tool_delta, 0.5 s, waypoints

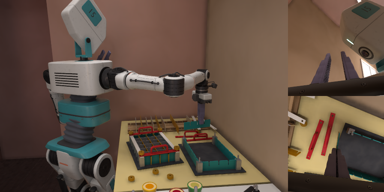R 302 400 1148, 0 100 0, 27 0 -96, 2. L -230 17 1352, 50 -74 -44, -76 -14 -63, 30. Base. Camera 1347, -1 21 98, 100 3 0

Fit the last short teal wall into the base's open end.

R500535514500500523498 L500500500 B500500500
